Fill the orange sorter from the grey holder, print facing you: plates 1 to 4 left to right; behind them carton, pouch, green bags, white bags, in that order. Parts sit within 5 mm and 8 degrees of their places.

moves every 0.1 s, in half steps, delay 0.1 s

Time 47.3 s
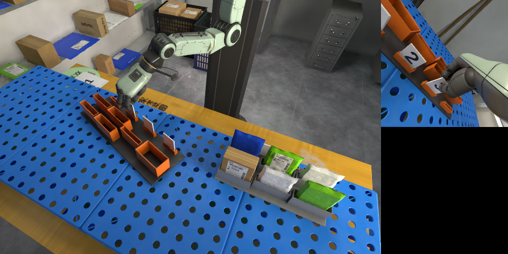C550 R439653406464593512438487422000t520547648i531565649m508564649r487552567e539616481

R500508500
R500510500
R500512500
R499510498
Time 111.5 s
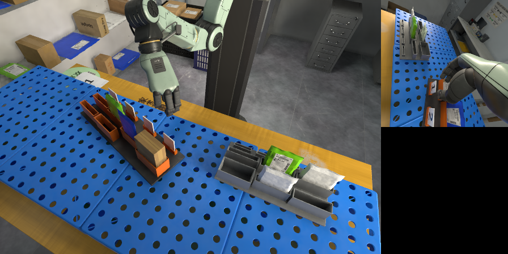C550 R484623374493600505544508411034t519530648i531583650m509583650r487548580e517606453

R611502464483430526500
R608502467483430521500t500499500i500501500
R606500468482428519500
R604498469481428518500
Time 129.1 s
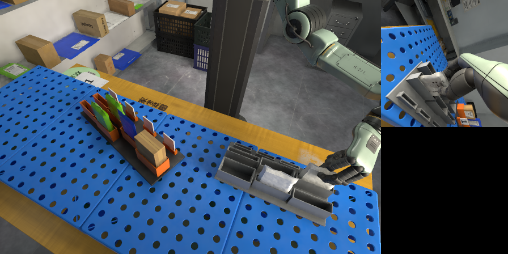C550 R600645327448585506464485408014t520539648i531574650m508572650r487548580e589581423

Rt500499500i500496500m500501500
Ri500495500
Rt500508498i499497499m500496498r500500499
Rt502519494i499494497m499490496r500500496
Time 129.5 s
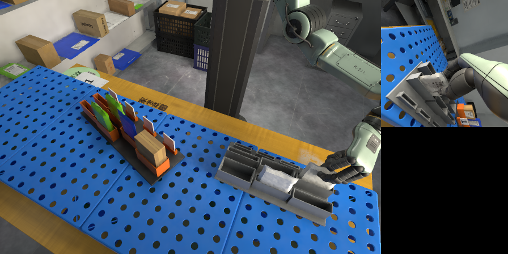C550 R600645327448585506464485408013t520539649i531570650m508571650r487548580e589581423

R500496500t503527490i498490495m499486494
R500486500m499488495r500500496
R499470503r500500497
R499454503t502524491r500500497
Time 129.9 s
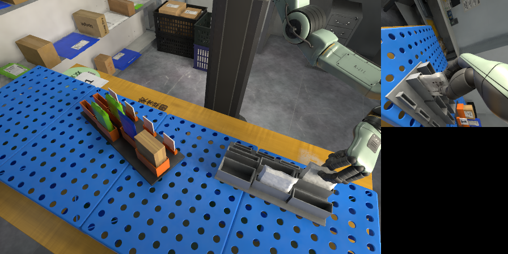C550 R600644327448585506464485408008t520542648i531570649m508569649r487548576e589581423

R501444502i498489496r500500497
R499440503r500501497
R493436507
R483434511r500501497
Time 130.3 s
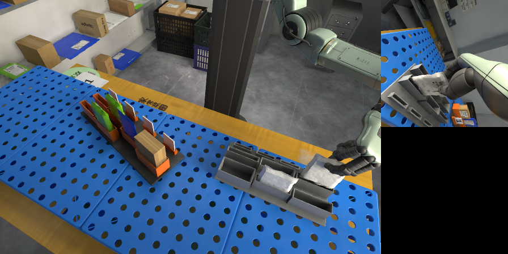C550 R600633328448585506464485408008t520542648i531570649m508569650r487549572e588584425

R460444522501504502500
R436456533r500501497
R418466543504506502500
R405472549504506502500
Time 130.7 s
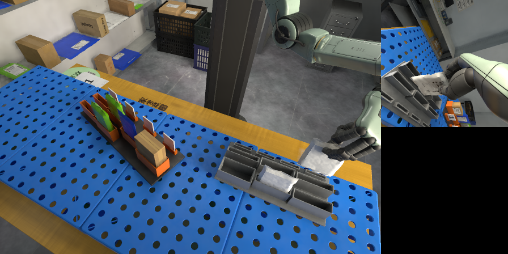C550 R589620334449585507463485408008t520542648i531570649m508569650r487550569e580593431

R394480554505506504500r500501499
R386486559505508504500
R383488559505508504500
R381490560505508504500
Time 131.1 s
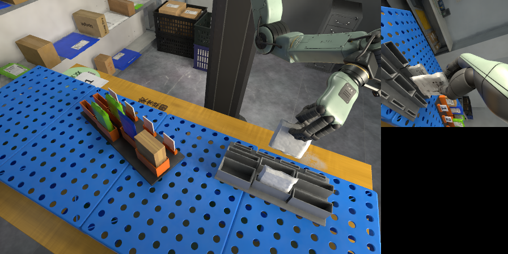C550 R570615345448585511459487410008t520542648i531570649m508569650r487551568e571601439

R381494560505508504500
R379496559505508504500
R379494559505508504500
R381494560505508504500
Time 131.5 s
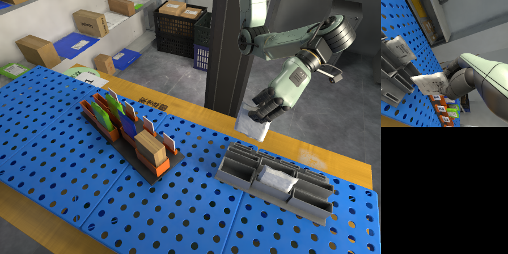C550 R544614359448584516455489411008t520542648i531570649m508569650r487551568e559608449

R381496560503506505500
R380498558503506505500
R379498559505508504500
R380498561505508504500
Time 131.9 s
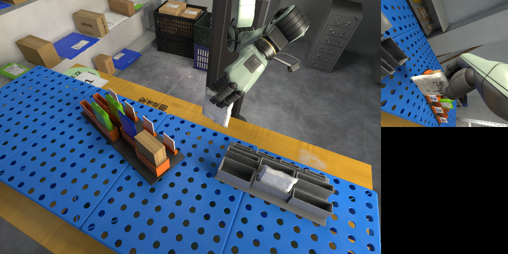C550 R518612373447583520451491413008t520542648i531570649m508569650r487551568e549613460

R381498560503506505500
R382498557503506505500
R380496558505506504500
R380498558505506504500
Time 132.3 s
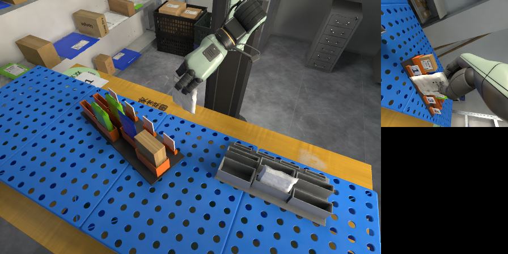C550 R492612387447581525447492415008t520542648i531570649m508569650r487551568e543615469

R379500557503506505500
R379500557502506503500
R379498557502506503500
R379500557501506504500
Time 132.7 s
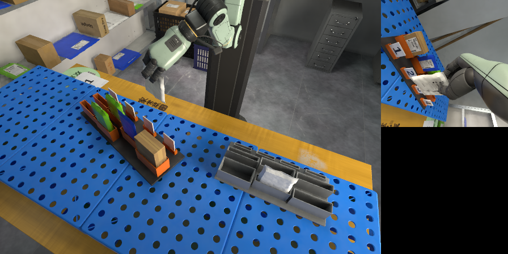C550 R466612400448580530444494418008t520542648i531570649m508569650r487551568e539615473

R378502555501506504500
R376504552
R375508547499504503500
R376512542497506499500m499487494
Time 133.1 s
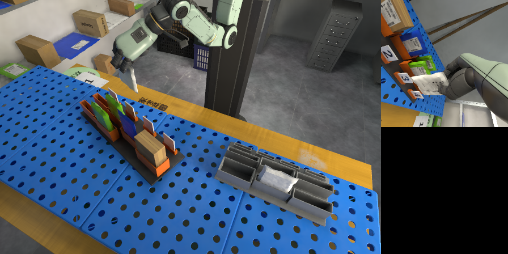C550 R440612413448579533441494420008t520542648i531570649m508569650r487551568e532614473

R383518530493506497500
R397530511488504496500
R422540494484502494500
R455546487484502494500
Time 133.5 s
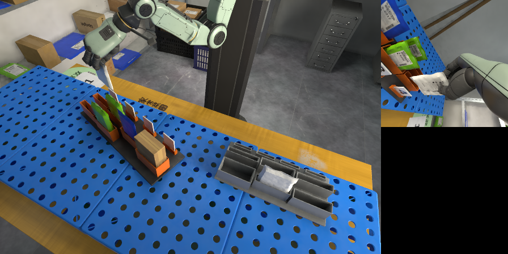C550 R415616420451582531437492422008t520542648i531570649m508569649r487551568e521612470

R480546484488502496500
R495538489
R501526494497500499500
R502514499
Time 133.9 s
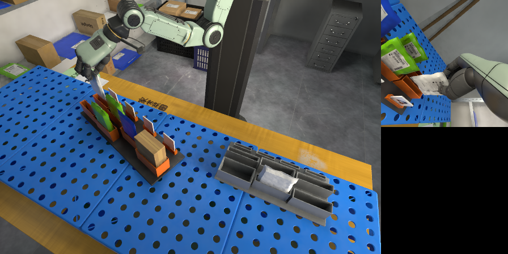C550 R409626417455586525436488424008t520542648i531570649m508569649r487551568e518611470

R500506500
hold
hold
hold
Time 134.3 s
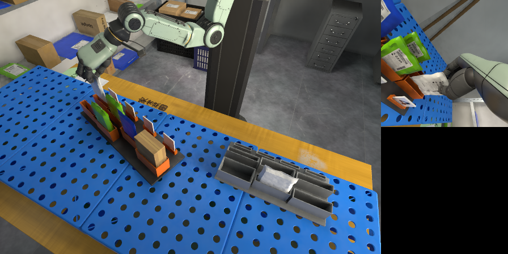C550 R409628417455586525436488424008t520542648i531570649m508569649r487551568e519611471

R501502497501498502500
R501504497504496502500
R501506497505496504500
R501506497505496504500
R502508499
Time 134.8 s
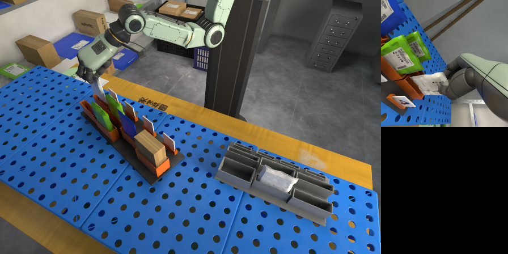C550 R409628417453584525438489423008t520542648i531570649m508569649r487551568e520612471

R500508500
R500510500
R500510500
R500508500
